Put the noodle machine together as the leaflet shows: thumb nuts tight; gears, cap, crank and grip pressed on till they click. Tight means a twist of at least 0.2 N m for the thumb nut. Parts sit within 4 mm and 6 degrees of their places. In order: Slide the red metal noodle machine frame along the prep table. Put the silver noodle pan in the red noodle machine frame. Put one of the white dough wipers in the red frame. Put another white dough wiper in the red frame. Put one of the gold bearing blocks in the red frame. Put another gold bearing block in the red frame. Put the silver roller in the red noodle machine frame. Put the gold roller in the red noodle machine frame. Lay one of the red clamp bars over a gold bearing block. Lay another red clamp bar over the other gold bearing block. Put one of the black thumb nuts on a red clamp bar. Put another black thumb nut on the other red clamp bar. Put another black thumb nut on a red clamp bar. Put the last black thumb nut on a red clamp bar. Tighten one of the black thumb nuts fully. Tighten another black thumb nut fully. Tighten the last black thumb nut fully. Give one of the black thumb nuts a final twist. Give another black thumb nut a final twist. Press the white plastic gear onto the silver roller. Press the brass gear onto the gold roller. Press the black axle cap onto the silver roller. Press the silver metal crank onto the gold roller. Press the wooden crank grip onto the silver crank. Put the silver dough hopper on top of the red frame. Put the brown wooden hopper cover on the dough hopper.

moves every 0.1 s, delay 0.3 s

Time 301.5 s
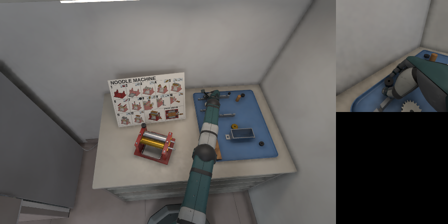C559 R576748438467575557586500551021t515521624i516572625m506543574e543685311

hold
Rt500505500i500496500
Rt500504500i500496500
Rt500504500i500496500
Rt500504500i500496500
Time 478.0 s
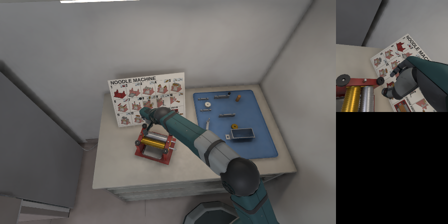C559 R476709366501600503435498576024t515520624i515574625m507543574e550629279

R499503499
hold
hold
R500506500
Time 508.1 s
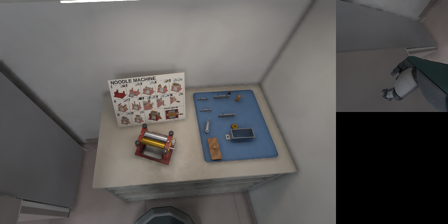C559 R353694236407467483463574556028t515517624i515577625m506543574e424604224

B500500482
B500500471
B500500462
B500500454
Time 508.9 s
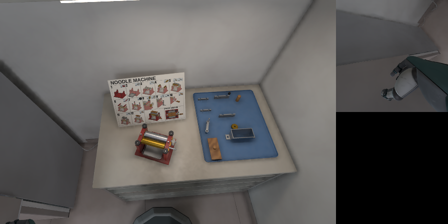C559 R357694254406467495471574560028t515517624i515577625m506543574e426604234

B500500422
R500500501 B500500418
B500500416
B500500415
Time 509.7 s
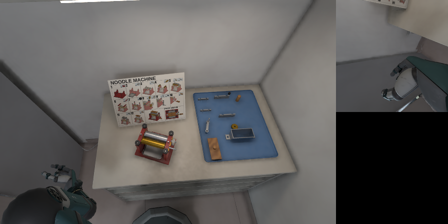C559 R388694309413467536500574567028t515517624i515577625m506543574e442604261

B500500426
B500500431
B500500438
R500500500 B500500446
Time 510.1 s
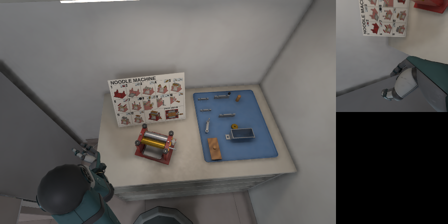C559 R413694331424467556515574565028t515517624i515577625m506543574e454604272

B500500454
B500500462
R499500500 B500500471
B500500480
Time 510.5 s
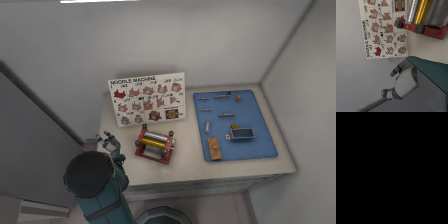C559 R435694343435467568527574562028t515517624i515577625m506543574e464604278

B500500490
R500500499500500500500
hold
hold
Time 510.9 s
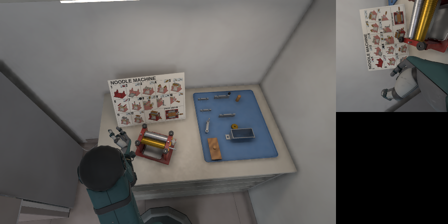C559 R445694347440467573531574560028t515517624i515577625m506543574e468604279

hold
R509501500500501491500t500492500i500508500
R519502501499502483500
R529503507498503478500t500493500i500507500
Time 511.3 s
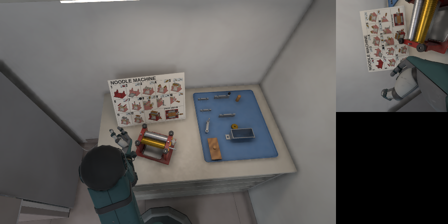C559 R445694347440468573532574559028t515517624i515577625m506543574e468604279

R536505516497504477500
R544508525496505476500
R551510530495506475500
R559511531494506475500
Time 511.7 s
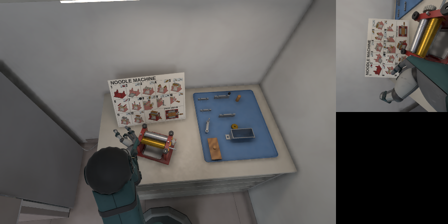C559 R455696350436486576553563556040t515509624i515585625m506543574e475601277

R564511531492506476500
R566511529491505477500
R567512527491504479500
R568512524490504480500
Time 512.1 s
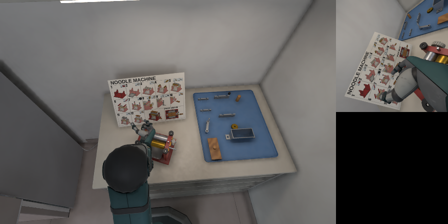C559 R481702365443518580578542546040t515509624i515585625m506543574e485601278

R570512522489503481500
R571512519489503483500
R571512516489502484500
R571513513488501485500
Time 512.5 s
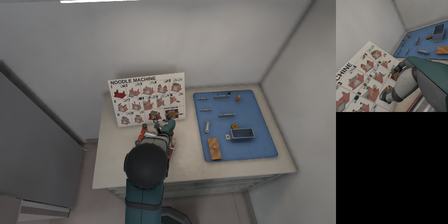C559 R508708375455544578589524538040t515509624i515585625m506543574e495603280

R572513510488500486500
R573513507488500487500
R573513504487499487500
R572514502487499488500
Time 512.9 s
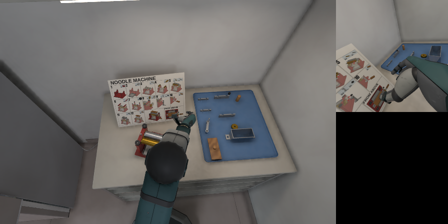C559 R533714380466562570593512534040t515509624i515585625m506543574e506608283

R572515500487498489500
R572515497487497490500
R572516495487497491500
R570517494487496491500
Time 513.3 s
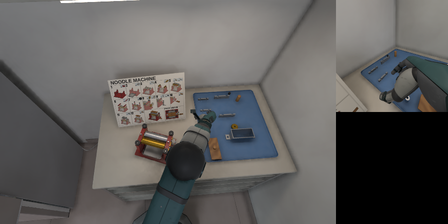C559 R562720381476579556593503535040t515509624i515585625m506543574e518617285

R568518493487495492500
R562517493487494493500
R555517494488493494500
R545517497489492494500
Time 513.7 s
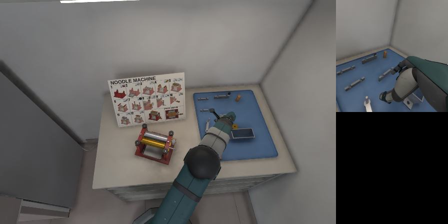C559 R590728379484591539591499541040t515509624i515585625m506543574e531630287

R535517500491492495500
R522517502494494497500
R511515503496496498500
R504509502
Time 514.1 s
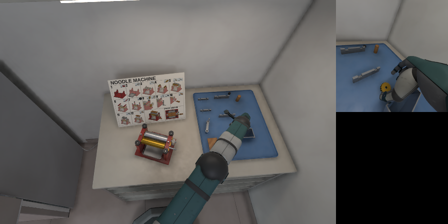C559 R609735377488597521586500551040t515509624i515585625m506543574e540648288

hold
hold
hold
R500510501
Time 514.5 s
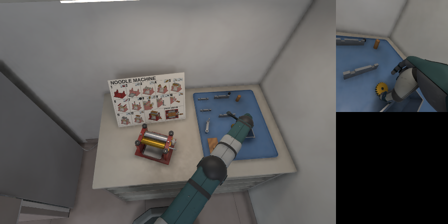C559 R612739378488598517584500554040t515509624i515585625m506543574e541656289

R499519501
R498523501
R499518502
R499511501
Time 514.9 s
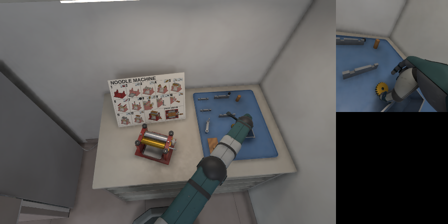C559 R612743378488598517584500554040t515509624i515585625m506543574e541659289

hold
R500500500500500499500
hold
hold
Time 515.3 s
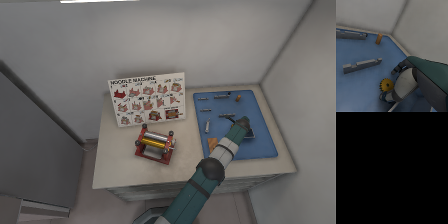C559 R612748378488598517584500554040t515509624i515585625m506543574e542664289

R500500500500500500500t500507500i500495500
hold
Ri500495500
Rt500499500i500495500
R500500500i500495500
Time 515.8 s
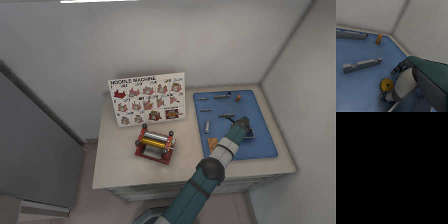C559 R612748378489598517584500555035t515512624i515582625m506543574e542663289

Ri500495500
Ri500495500
Ri500495500
Ri500495500
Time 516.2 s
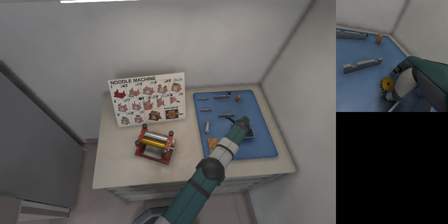C559 R612748378489598517584500555032t515512624i515575625m506543574e541663289

Ri500495500
Ri500495500
Ri500495500
Ri500495500
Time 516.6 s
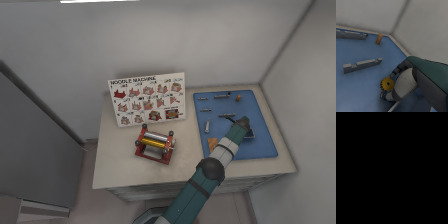C559 R612748378489598517584500555030t515512624i515570625m506543574e541663289

Ri500495500
Ri500495500
Ri500494500
Rt500505500i500496499
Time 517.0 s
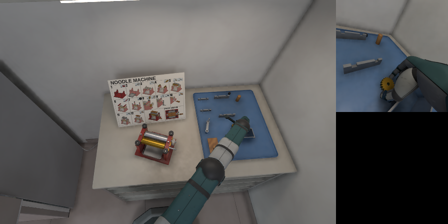C559 R612748378489598517584500555027t515512624i515565626m506543574e541663289

Rt501513499i502491497m500500498
Rt502520497i503485494m500500497
Rt501522496i503483493m500500497
Rt501522496i503481493m500500497
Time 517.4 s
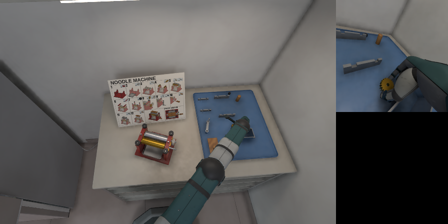C559 R612748378489598517584500555024t515513624i516561625m506543574e541663289

Rm500500497
Ri503480493m500500497
Rm500500497
hold
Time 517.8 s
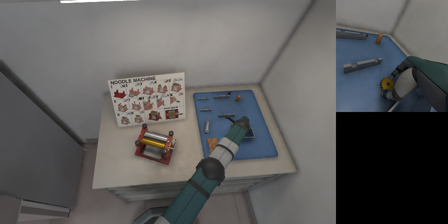C559 R612748378489598517584500555022t515515624i516561625m506544569e541663289

Rt502521496m500500497
hold
R500498500
R500491499m500501498
R501481498
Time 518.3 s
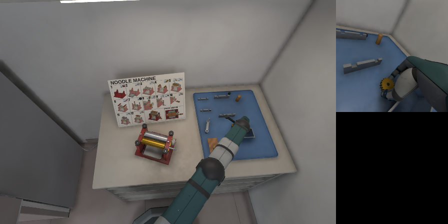C559 R612748378489598517584500555022t515515624i515560626m507544566e541663289

R500469497
R496462497
R481460500500498500500
R463462503500496500500
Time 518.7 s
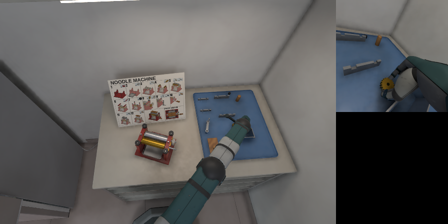C559 R612743378489598518584500555022t515515624i515560626m507545564e541657289

R448466504500494500500
R440470504499492500500
R436473502499492501500
R435475500499492501500
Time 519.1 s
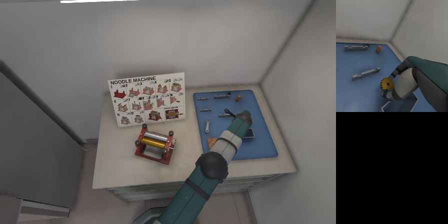C559 R602727378489598518582499558022t515515624i515561626m507545564e534636287

R434477498499491501500
R433478496499491500500
R433479494500491501500
R433479491500491501500
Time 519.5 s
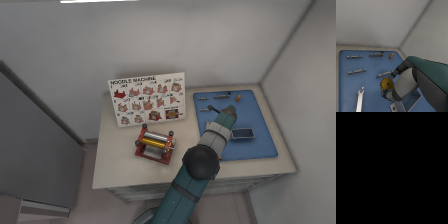C559 R573715378487598516573499568022t515515624i515561626m507545564e522618284

R435480488499491501500
R439482487499491501500
R445484487499492501500
R452486487499493500500
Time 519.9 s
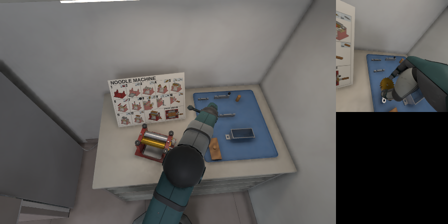C559 R550708374485598515566499575022t515515624i515561626m507545564e509604277

R460489488499494500500
R468492490499495501500
R481495495
R492498498
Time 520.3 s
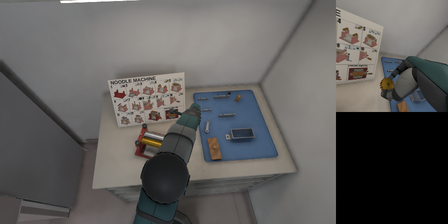C559 R529701368484598513557499582022t515515624i515561626m507545564e500596269

R498500500500500500500
R499500501
hold
hold
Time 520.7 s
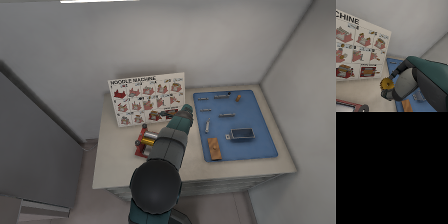C559 R523700366483598512554500584022t515515624i515561626m507545564e498595267

hold
R499500500 B500500501
B500500508
B500500518
B500500529
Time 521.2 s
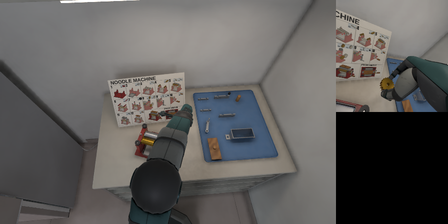C559 R523700366483598512554500584022t515515624i515561626m507545564e498595267

R499499500 B500500537
B500500546
R499499500 B500500554
R499499500500499500500 B500500562
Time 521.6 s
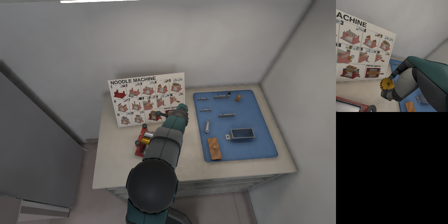C559 R514700367482598511549500587022t515515624i515561626m507545564e494595268

B500500568
R499500500500500500500 B500500574
B500500579
B500500582
